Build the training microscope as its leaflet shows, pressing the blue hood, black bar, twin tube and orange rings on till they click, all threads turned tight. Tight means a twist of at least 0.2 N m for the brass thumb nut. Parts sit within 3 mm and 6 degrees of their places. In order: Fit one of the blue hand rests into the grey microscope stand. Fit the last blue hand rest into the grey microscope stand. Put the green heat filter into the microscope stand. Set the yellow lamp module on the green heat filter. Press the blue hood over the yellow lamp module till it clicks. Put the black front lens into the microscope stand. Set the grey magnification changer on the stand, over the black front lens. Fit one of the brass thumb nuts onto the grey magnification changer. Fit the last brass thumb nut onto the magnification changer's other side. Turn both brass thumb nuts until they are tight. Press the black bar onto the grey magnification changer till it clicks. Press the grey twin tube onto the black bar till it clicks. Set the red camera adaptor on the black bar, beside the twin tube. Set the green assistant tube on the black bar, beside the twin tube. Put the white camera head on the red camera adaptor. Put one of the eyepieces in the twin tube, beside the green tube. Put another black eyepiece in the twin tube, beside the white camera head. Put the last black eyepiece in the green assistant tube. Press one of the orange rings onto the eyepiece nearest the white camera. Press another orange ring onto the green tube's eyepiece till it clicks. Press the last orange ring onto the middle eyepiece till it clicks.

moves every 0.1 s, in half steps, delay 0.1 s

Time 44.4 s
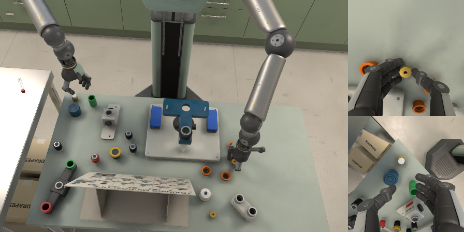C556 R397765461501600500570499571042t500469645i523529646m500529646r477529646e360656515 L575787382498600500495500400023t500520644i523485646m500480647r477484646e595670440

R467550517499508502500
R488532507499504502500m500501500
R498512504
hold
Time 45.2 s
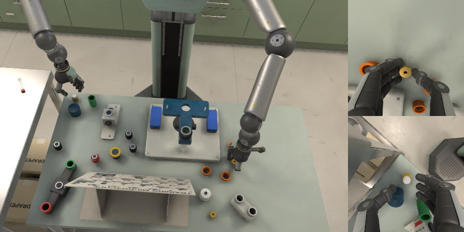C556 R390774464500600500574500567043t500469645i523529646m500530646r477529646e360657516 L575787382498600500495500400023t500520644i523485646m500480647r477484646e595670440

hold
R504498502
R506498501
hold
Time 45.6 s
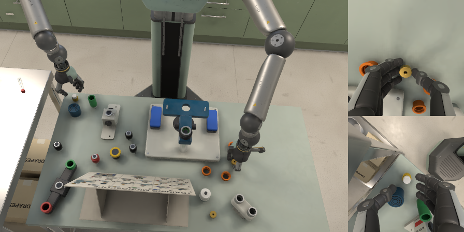C556 R390774464500600500574500567043t500469645i523529646m500530646r477529646e360657515 L575787382498600500495500400023t500520644i523485646m500480647r477484646e595670440

hold
hold
R503524499e504510482
R503546499501500498500e506518470
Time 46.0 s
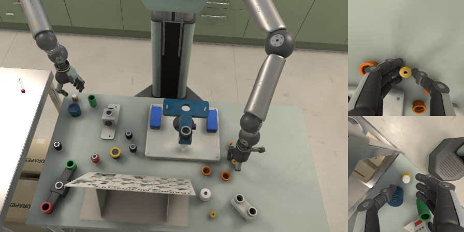C556 R391776464500600500574500567043t500469645i523529646m500530646r477529646e361658514 L575787382498600500495500400023t500520644i523485646m500480647r477484646e595670440

R503548499e505516471
R501536498
R501518503
hold
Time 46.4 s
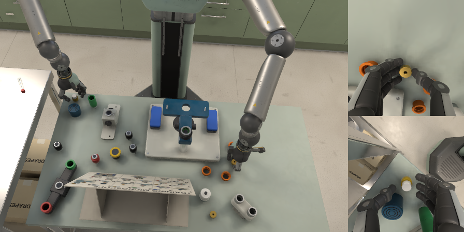C556 R391784463501600501574499567043t500469645i523529646m500530646r477529646e361661509 L575787382498600500495500400023t500520644i523485646m500480647r477484646e595670440

hold
Rt500501500i500499500m500498500r500499500
Rt500505500i500495500m500495500r500495500
Rt500508500i500492500m500492500r500492500
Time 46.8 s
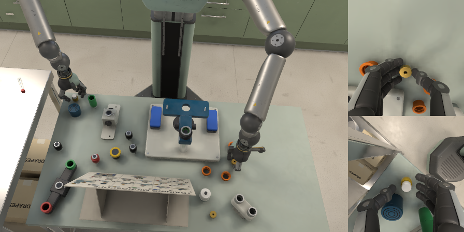C556 R391784463501600500574499567040t500470645i523528646m500528646r477528646e361661509 L575787382498600500495500400023t500520644i523485646m500480647r477484646e595670440

Rt500510500i500490500m500490500r500490500
Rt500511500i500489500m500489500r500489500
Rt500503500i500499500m500499500r500499500
Ri500500501m500499500r500500501
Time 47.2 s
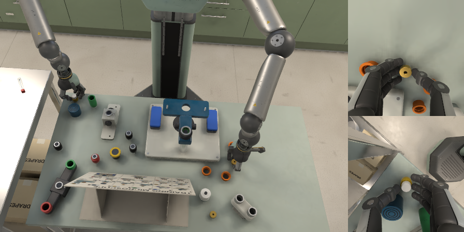C556 R391784463501600500574499567021t500480645i523518647m500519647r477518647e361661509 L575787382498600500495500400023t500520644i523485646m500480647r477484646e595670440

Rt500499500i500498500m500497500r500498500
Rt500502500i500499500m500499500r500499500
Rt500505499i500497499m500498499r500497499
Rt500502500i500497500m500497500r500497500
Ri500499500m500498500r500499500
Rt500503499i500498499m500496499r500498499
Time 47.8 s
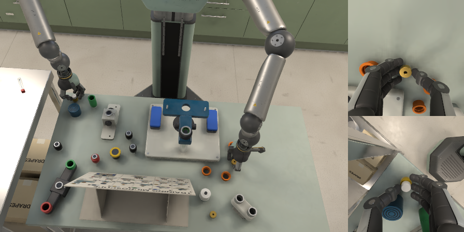C556 R391784463501600500574499567019t500481645i523516647m500518647r477516647e361661510 L575787382498600500495500400023t500520644i523485646m500480647r477484646e595670440

Rt500504498
Rt500505498i500498499m500496498r500498499
Rm500496499
Rt500504499m500495499
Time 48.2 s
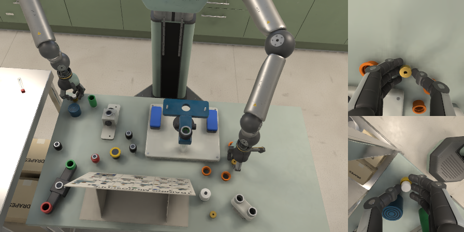C556 R391784463501600500574499567018t500482644i523514646m500518647r477514646e361661510 L575787382498600500495500400023t500520644i523485646m500480647r477484646e595670440

hold
hold
R504470500500498500500
R511438496500494500500
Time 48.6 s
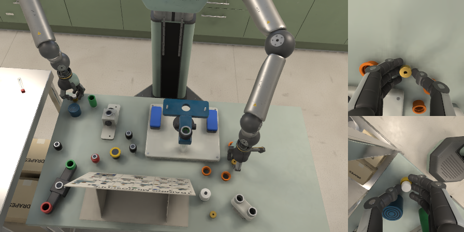C556 R391784463501600501574499568018t500482644i523514645m500518647r477514645e361660511 L575787382498600500495500400023t500520644i523485646m500480647r477484646e595670440

R531420486500490500500
R553418477500486500500
R569424467500484500500
R580434463502486501500
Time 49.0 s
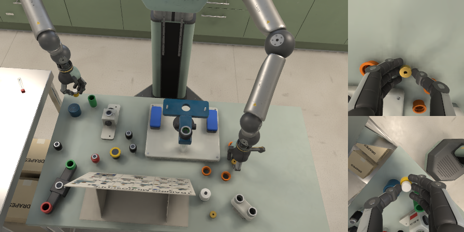C556 R399767459501600500568499574018t500483644i523514645m500518647r477514645e361657509 L575787382498600500495500400023t500520644i523485646m500480647r477484646e595670440

R586444460502486501500e524486409
R590448457500484500500e531482404
R590454457500484500500e537480402
R593458459500484500500
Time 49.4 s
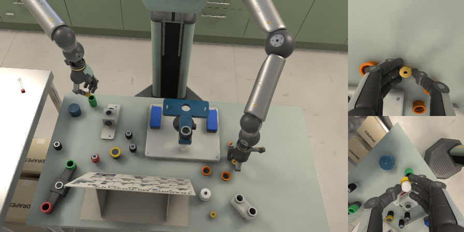C556 R417755449501600500559499581018t500483644i523514645m500518647r477514645e367653490 L575787382498600500495500400023t500520644i523485646m500480647r477484646e595670440

R594460457500484500500e558472399
R595462455500486500500e569466400
R595466455500486500500t500502499m500494497e578454404
R595468455500484500500e585456412
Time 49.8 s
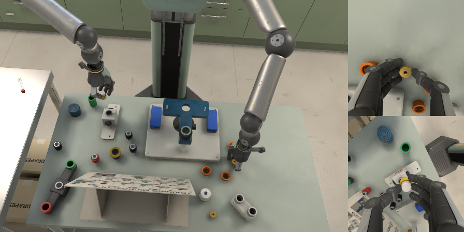C556 R438747439500600501549499587018t500483644i523514645m500518647r477514645e381646469 L575787382498600500495500400023t500520644i523485646m500480647r477484646e595670440

R593468454500484500500e583468425
R597472456501484498500e589474432
R597472456501484498500e594464439
R594474457500486500500e595468446
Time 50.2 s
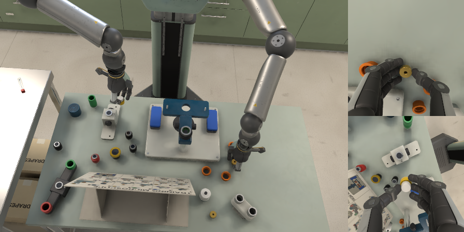C556 R459741429500600501538499593018t500482644i523514645m500517646r477514645e400638453 L575787382498600500495500400023t500520644i523485646m500480647r477484646e595670440

R595476455498486499500e596480453
R594478457498484499500
R595478455500484500500
R595480455500484500500
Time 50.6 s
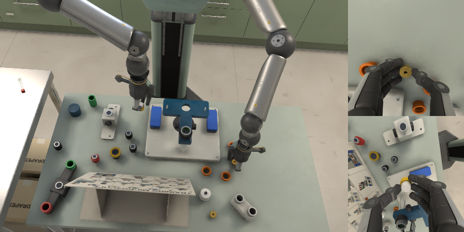C556 R480736418499600501527499596018t500482644i523514645m500517646r477514645e421634444 L576787382498600500495500400023t500520644i523485646m500480647r477484646e595670440

R595482455500486500500
R595484455498486499500
R594486457498484499500
R593488456498484499500
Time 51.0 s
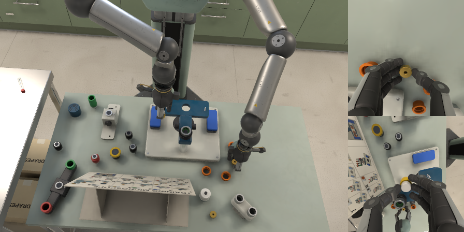C556 R501732407499600502516499599018t500482644i523514645m500517646r477514645e445634440 L576787382498600500495500400023t500520644i523485646m500480647r477484646e595670440

R586492460498486499500
R575500465499488497500
R547514476498492499500
R519524489498496499500
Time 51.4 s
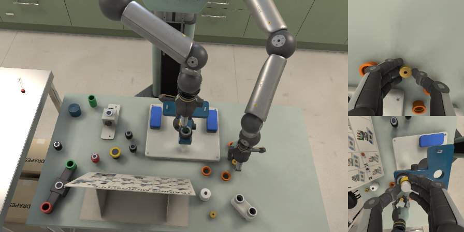C556 R519732398500600502505498600018t500482644i523514645m500517646r477514645e465637441 L576787382498600500495500400023t500520644i523485646m500480647r477484646e595670440

R503518499
R497508501
hold
hold
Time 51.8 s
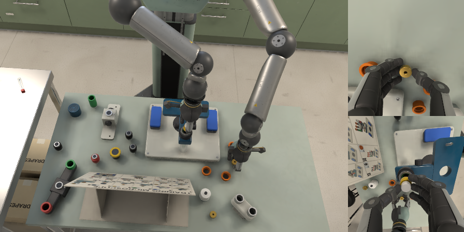C556 R521736397500600502504498600018t500482644i523514645m500517646r477514645e466639441 L575787382498600500495500400023t500520644i523485646m500480647r477484646e595670440

hold
hold
R496498505
R493498505
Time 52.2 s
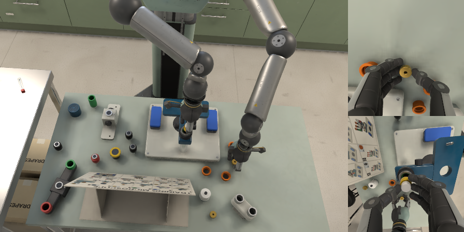C556 R521736397500600501504499600018t500482644i523514645m500517646r477514645e466639441 L576787382498600500495500400023t500520644i523485646m500480647r477484646e595670440

hold
R495498502
hold
R496498503
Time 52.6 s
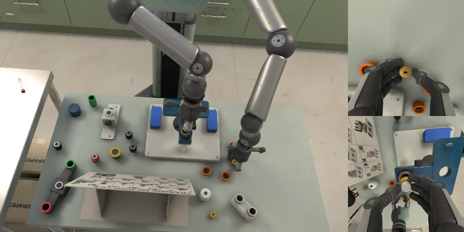C556 R520736397500600501504499600018t500482644i523514645m500517646r477514645e465639441 L576787382498600500495500400023t500520644i523485646m500480647r477484646e595670440

hold
R496500503
R495504502502500496500
R495508502
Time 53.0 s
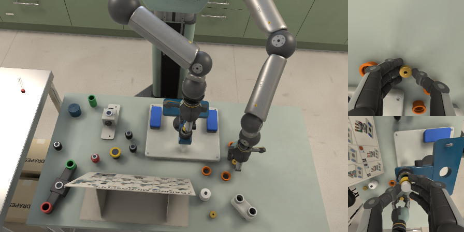C556 R520736397500600502504498600018t500482644i523514645m500517646r477514645e464640441 L576787382498600500495500400023t500520644i523485646m500480647r477484646e595670440

R495510502
R496510503e506504501
R498508504
R500506504
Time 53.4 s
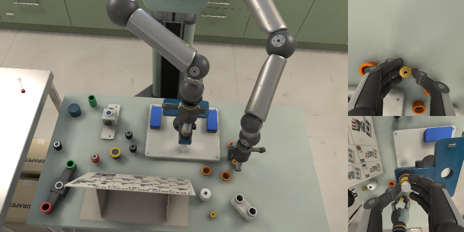C556 R520739397501600502504498600018t500482644i523514645m500517646r477514645e464640441 L576787382498600500495500400023t500520644i523485646m500480647r477484646e595670440

R498506504
R496504503
R496502503
R496502503
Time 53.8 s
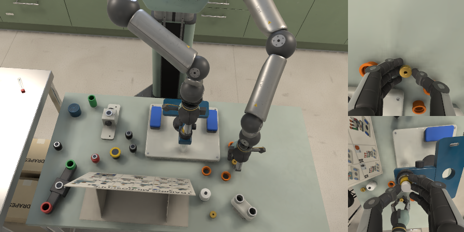C556 R520740397501600502504498600018t500482644i523514645m500517646r477514645e465641441 L576787382498600500495500400023t500520644i523485646m500480647r477484646e595670440

hold
hold
R496502503
R496506503m500497499
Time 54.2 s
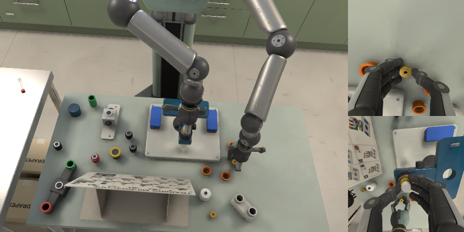C556 R520741397501600502504498600018t500482644i523514645m500517646r477514645e465642441 L576787382498600500495500400023t500520644i523485646m500480647r477484646e595670440

Rt500501500m500499500
Rt500499500m500501500
Ri500501500r500501500
Rt500498500i500502500r500502500
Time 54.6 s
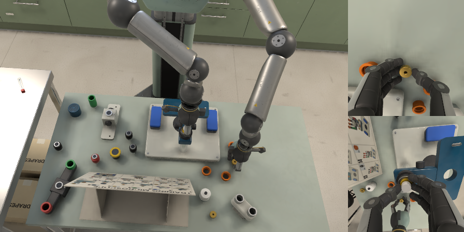C556 R520742397501600502504498600020t500481644i523514645m500518646r477514645e465642441 L576787382498600500495500400023t500520644i523485646m500480647r477484646e595670440

Rm500501500
Rt500497500i500504500m500503500r500504500
Rt500493500i500509500m500507500r500509500
Rt500491500i500511501m500508500r500511501
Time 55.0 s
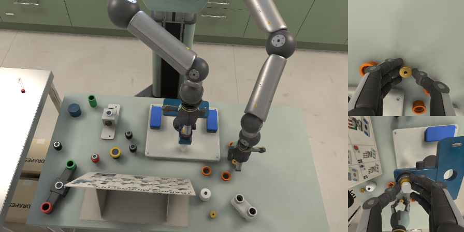C556 R520742397501600502504498600024t500479644i523517645m500520646r477517645e465642441 L576787382498600500495500400023t500520644i523485646m500480647r477484646e595670440

Ri500509501r500509501
hold
hold
R498496504t500498500i500503500m500502500r500503500
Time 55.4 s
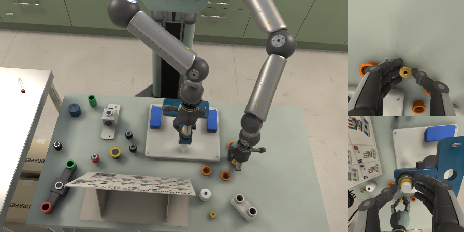C556 R520742397501600502504498600039t500471644i523527646m500527646r477527646e465642441 L576787382498600500495500400023t500520644i523485646m500480647r477484646e595670440

R498478504t500495500i500506500m500505500r500506500
R493462505t500492500i500509500m500508500r500509500
R471472515498496499500t500489500i500510500m500511500r500510500
R446490525498490499500t500488500i500511500m500512500r500511500
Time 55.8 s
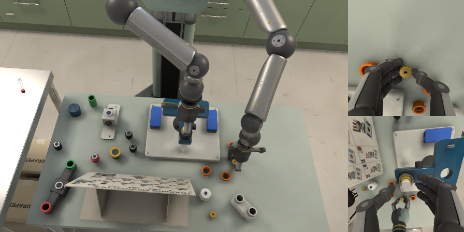C556 R517737398501600502503498600053t500464644i523535646m500535646r477535646e460638440 L576787382498600500495500400023t500520644i523485646m500480647r477484646e595670440

R419504529500486500500t500490500i500509500m500509500r500509500
R406512534500484500500
R401518539500484500500
R400520540500482500500e409494509
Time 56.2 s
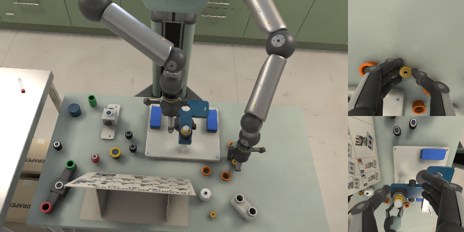C556 R498739405501600501492499600071t500455644i523543646m500543646r477543646e439636440 L576787382498600500495500400023t500520644i523485646m500480647r477484646e595670440

R401520539500482500500e415492514
R401520539500484500500
R401522539500484500500
R399524538500482500500
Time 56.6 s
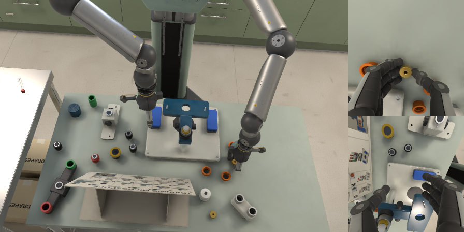C556 R477744414502600501478500598071t500454644i523544646m500543646r477544646e419635445 L576787382498600500495500400023t500520644i523485646m500480647r477484646e595670440

R398524540499482502500
R401524539499482502500
R401526539502482501500
R402526537502484501500e425522544
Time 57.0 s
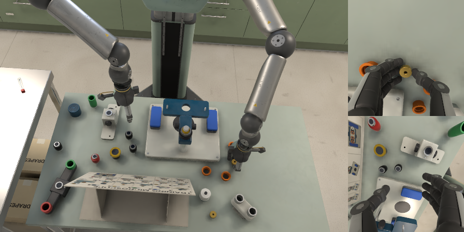C556 R454750422501600501465499594071t500454644i523544646m500543646r477544646e400637453 L575787382498600500495500400023t500520644i523485646m500480647r477484646e595670440

R404526538499484502500e416538555
R401526539499484502500e413554564
R401526539500482500500e421552571
R401528539500482500500
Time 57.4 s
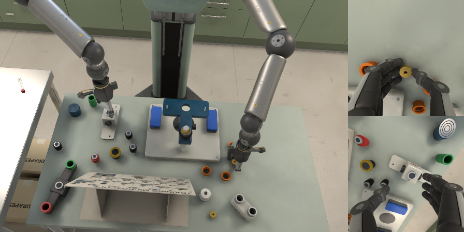C556 R433756431501600501453500588071t500454644i523544646m500543646r477544646e381646468 L575787382498600500495500400023t500520644i523485646m500480647r477484646e595670440

R406528539499484502500e440532573
R406528539499484502500
R403532539499482502500
R406532537499482502500e463526571 Le494504499
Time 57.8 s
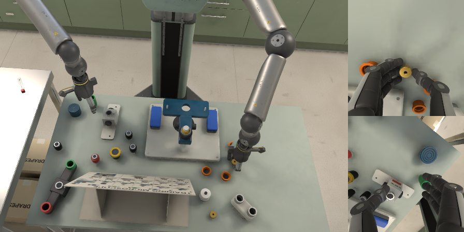C556 R411763439500600500442500581071t500454644i523544646m500543646r477544646e369652486 L575787382498600500495500400023t500520644i523485646m500480647r477484646e595670440

R412532535500484500500
R420534532500486500500
R445534522499490502500
R472530511499494502500
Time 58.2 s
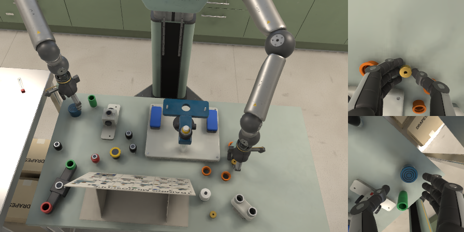C556 R395771445500600500434500575071t500454644i523544646m500544646r477544646e364656498 L575787382498600500495500400023t500520644i523485646m500480647r477484646e595670440

R491520505
R501508503
hold
hold
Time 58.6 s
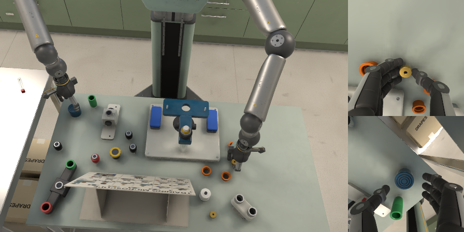C556 R393774446500600500433500574071t500454644i523544646m500544646r477544646e364657498 L575787382498600500495500400023t500520644i523485646m500480647r477484646e595670440

hold
hold
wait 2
R503498499
R504498500
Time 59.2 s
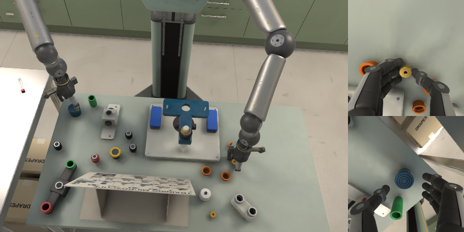C556 R393774446500600500433500574071t500454644i523544646m500544646r477544646e364657498 L575787382498600500495500400023t500520644i523485646m500480647r477484646e595670440

hold
R504498502
hold
hold
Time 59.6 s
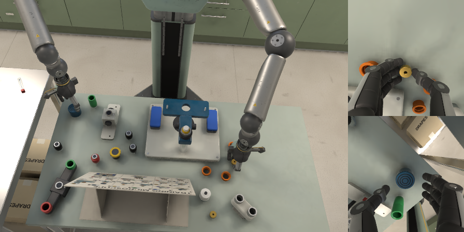C556 R394774446500600500433500574071t500454644i523544646m500544646r477544646e364657497 L575787382498600500495500400023t500520644i523485646m500480647r477484646e595670440

R502516501
R503534499501498498500e508524484
R502538501e510524480
R502534501
